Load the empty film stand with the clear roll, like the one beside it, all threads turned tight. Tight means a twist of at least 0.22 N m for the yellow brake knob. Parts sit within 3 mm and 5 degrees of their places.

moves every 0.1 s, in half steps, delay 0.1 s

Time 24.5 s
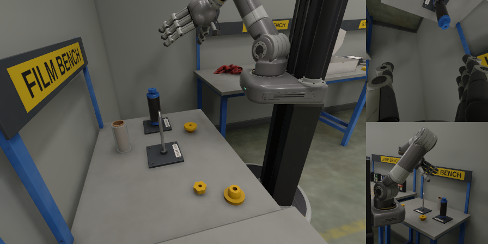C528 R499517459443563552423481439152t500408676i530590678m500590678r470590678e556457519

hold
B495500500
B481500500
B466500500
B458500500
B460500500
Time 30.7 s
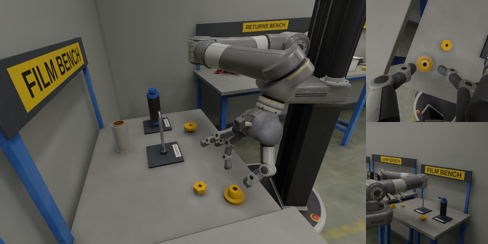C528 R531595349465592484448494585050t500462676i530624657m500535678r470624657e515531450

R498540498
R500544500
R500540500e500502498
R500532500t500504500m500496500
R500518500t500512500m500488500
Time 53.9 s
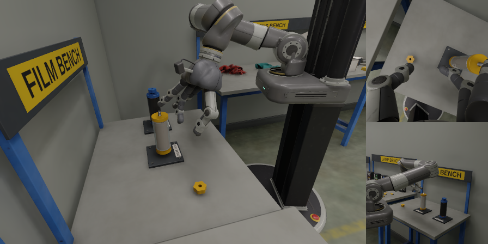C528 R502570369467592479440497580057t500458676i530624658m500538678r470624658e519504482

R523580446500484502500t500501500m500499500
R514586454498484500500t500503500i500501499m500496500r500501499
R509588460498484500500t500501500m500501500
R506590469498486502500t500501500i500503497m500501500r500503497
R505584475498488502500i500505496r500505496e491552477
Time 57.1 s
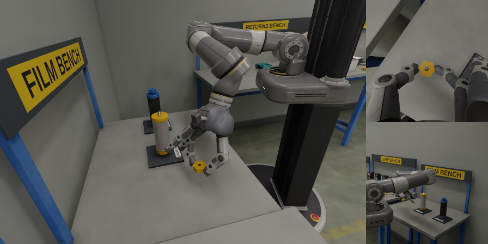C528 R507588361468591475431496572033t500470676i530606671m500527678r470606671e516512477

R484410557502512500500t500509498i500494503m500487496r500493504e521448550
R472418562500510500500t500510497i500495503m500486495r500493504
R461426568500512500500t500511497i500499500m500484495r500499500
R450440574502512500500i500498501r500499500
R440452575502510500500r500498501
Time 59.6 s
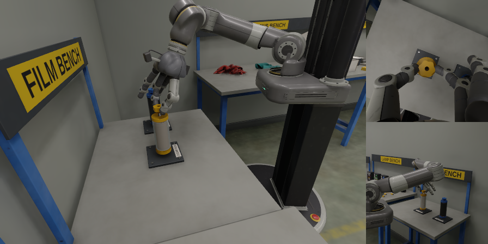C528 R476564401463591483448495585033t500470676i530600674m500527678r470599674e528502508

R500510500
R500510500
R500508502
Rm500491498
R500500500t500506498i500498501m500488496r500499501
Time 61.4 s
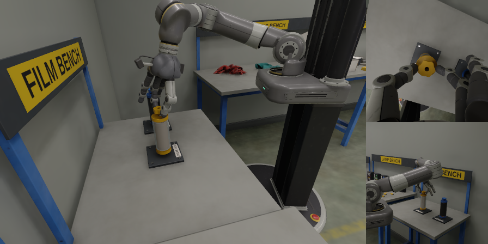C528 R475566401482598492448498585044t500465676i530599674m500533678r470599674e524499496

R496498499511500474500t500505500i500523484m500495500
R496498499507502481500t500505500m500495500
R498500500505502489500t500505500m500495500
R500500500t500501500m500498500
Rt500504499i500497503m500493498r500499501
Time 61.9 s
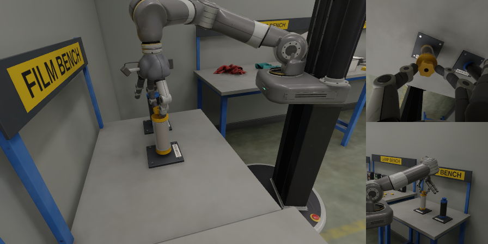C528 R475566401500600500448501586036t500469676i530625657m500528678r470624658e523497487

Rt500508497i500493506m500487495r500495504
R500500500t500512496i500493506m500483494r500491508
Ri500492506m500485495
R500500500500512500500t500512497i500492506m500484495r500492506e498506500
R500500500500534500500i500492506r500492506
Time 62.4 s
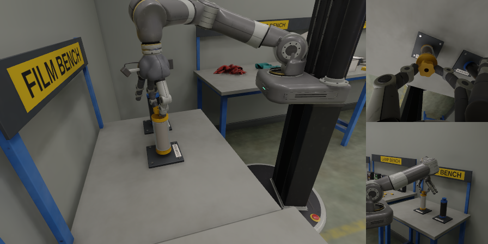C528 R475566401500600500448500586032t500470675i530618663m500526677r470617664e523497487

R500498500500558500500i500492505r500492505e496508501
R500498500502576500500t500511497i500492505r500492505
R500500500502586500500i500492505r500495503e496512501
R500500500500590500500i500492505r500494503
R500500502500590500500
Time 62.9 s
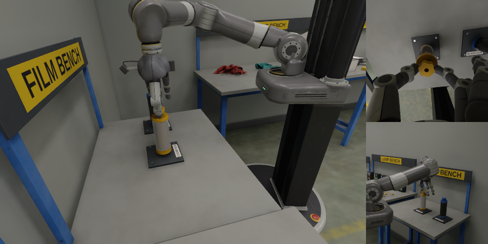C528 R475566401500600500512500599032t500470675i530605672m500526677r470606671e521500488

R500500500500590500500r500495503e496512501
R500500500500582500500r500495503
R498500500500566500500
R498500500502544500500t500506499m500492498r500499500e496512499
R498500502500520500500t500499500m500499500r500503498
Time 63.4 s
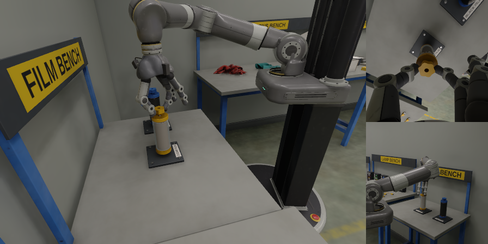C528 R475566400500600500575500566032t500470675i530600675m500526678r470598675e520503488

R498500502500492500500t500498500m500501500
R500500502500460500500t500497500m500502500e500498500
R500500500500434500500t500496500m500504500
R500500502500416500500e504488499
R500498502500406500500i500502499m500503500r500502499
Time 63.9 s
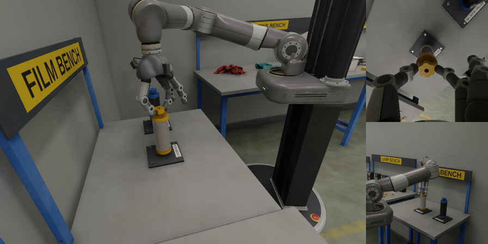C528 R474566401501600500552500585040t500467676i530600675m500530678r470601673e521502488

R500500500500402500500i500513492m500502500r500512493e504490499
R500500500498402500500i500518488m500502500r500516489
R500500500498402500500i500517488r500515490e515458494
R498498500500404500500t500499500i500512491r500512490e521446489
R500498500500404502500i500508493m500501500r500508493
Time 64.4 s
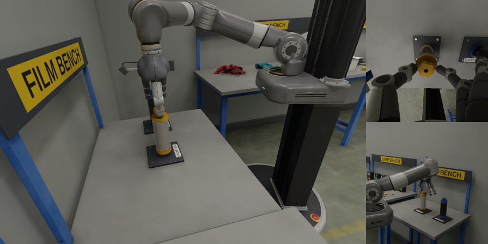C528 R474566401500600500462500592044t500465676i530617663m500533678r470618663e524494486

R500500500500404500500i500505495r500504496
R498500502500404500500e502498500
R500498498498402500500i500505496r500505496
R500500498498404500500i500505496e500500502
R500500500500404500500r500505496
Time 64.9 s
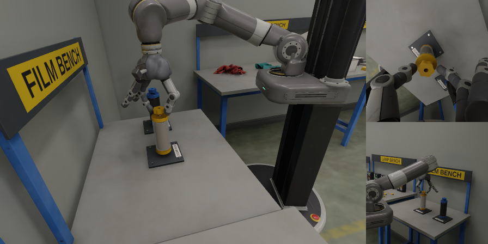C528 R474566401500600499403500525046t500464676i530620661m500533678r470620661e525492486

R500500500500404500500i500503497r500504496e500500500
R500500498500404500500r500502498
R500500500500402500500e500500498
R502498500500402502500i500501499
R502500500498404502500
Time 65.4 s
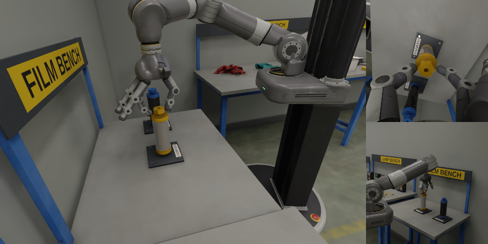C528 R474566400500600499417500445046t500464676i530624657m500533678r470624657e525492485

R500500500500404500500e500500500
R500500500500404500500
R500500500500404500500e500500500
R500498502500404500500
R500500502500404500500e500500498
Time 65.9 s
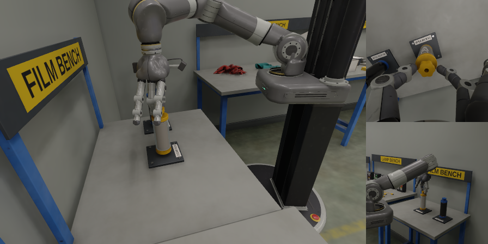C528 R475566400500600499504499400046t500464676i530624657m500533678r470624657e525491486

R502500500500404502500
R502500500500404502500e500500500
R500498500500414500500t500505500m500495500
R500500500500436500500
R500500500500462500500m500495500
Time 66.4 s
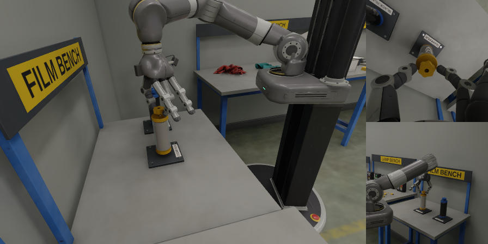C528 R475566400501600499579499438042t500466676i530624657m500532678r470624657e526490485

R502500500500484500500t500505500m500495500
R500500500t500501500m500498500
Rt500505499i500497503m500492498r500497503
Rt500509497i500493506m500486495r500493506
R500500500500510500500t500511496m500483494r500493506
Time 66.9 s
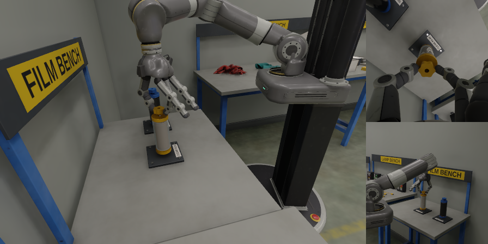C528 R475566400501600499585499448035t500469676i530624658m500528678r470624658e526490485

R500500500500534500500i500492506r500492506e498506502
R500498500500560500500t500512497i500492506m500483495r500492506
R500498500500580500500i500492506r500492506e498502500
R500500500500592500500i500492505r500492505
R500500500500598498500i500492505r500492505e498502500
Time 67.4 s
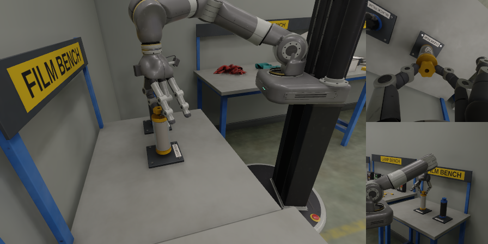C528 R475566400500600499549499413033t500470675i530611667m500527678r470612668e525490486

R500498500500598498500i500492505r500492505
R500500498502596500500t500511497i500492505r500492505e498504498
R500500498502596500500
R498500500500598498500e498504500
R498500500500596500500
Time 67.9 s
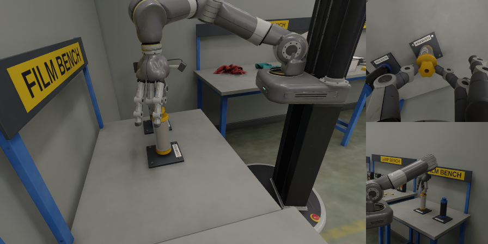C528 R475566400501600499459500409033t500470676i530601674m500527678r470600674e525491485

R498500500500596500500e498504502
R498500500500598500500
R498500500500598498500e498506500
R498500500500596498500
R498500500502596500500e498506500
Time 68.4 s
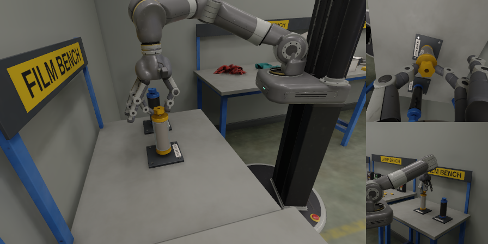C528 R474566400501600499402500478033t500470676i530600675m500527678r470600675e525492486

R500500500502596500500
R500500500500598500500e498504502
R500500502500598500500
R500500502500596498500e496506501
R498500500500596498500
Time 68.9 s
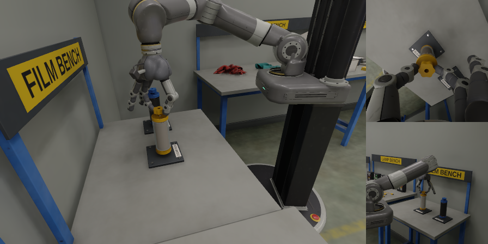C528 R474566400500600499424501565033t500470676i530600675m500526678r470600675e524493486

R500500502500598500500e496506501
R500500502502598500500
R500500500500596498500e498506502
R500500500500596500500
R500500502500596500500e496508503
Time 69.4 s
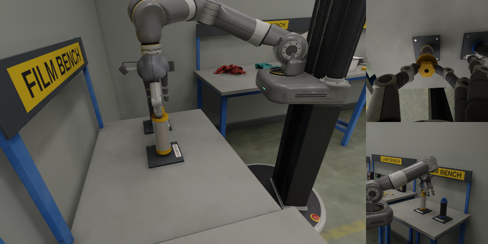C528 R474566401501600499507501600033t500470676i530600675m500526678r470600675e524494486

R500500500500598500500
R500500500500590500500e496510503
R500500500500560500500
R500500500500532498500e490522503
R500500500500520500500e483544506
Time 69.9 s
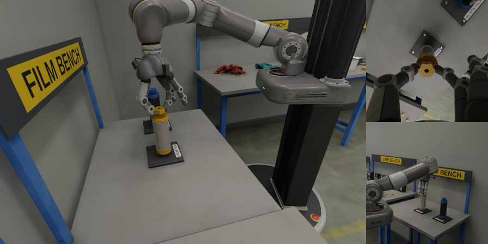C528 R475566401500600499572500569033t500470676i530600675m500527678r470600675e523497487

R500500500502516500500e477570505
R500500500502516500500e472598502
R500500500500518500500e476596499
R500500500500520500500e485570496
R500500500500520500500e491550493
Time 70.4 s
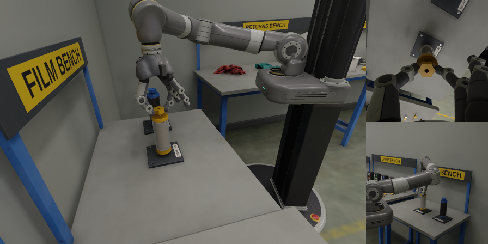C528 R475566401501600499582500557033t500470676i530600675m500527678r470600675e517516488

R500500500500518500500e493548491
R500500500502518500500e494546489
R500500500502522500500e494546483
R500500500500534500500
R500500500500544500500t500511497i500499500m500485495
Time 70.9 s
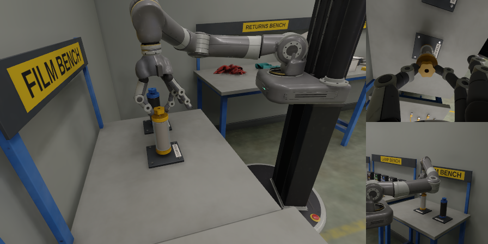C528 R475566401501600499593499537033t500470676i530600675m500527678r470600675e515533484

R498498500502534500500t500505499m500493498
Rt500499500i500501500m500501500
R500500500502484502500t500498500i500501500m500501500
R502500500500454502500t500496500m500502500
R500500500500424500500t500496500m500503500
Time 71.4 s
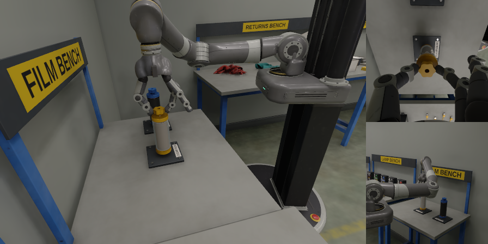C528 R475566401501600500596499528037t500469676i530600675m500529678r470600675e515536482

R500500502500402500500t500496500i500509494m500504500r500509494
R500498502498394500500i500513492r500514491
R500500500498394500500i500514491r500515490
R500500500498396500500i500514490m500501500r500516489e509428519
R500500500498396500500i500511492r500512491
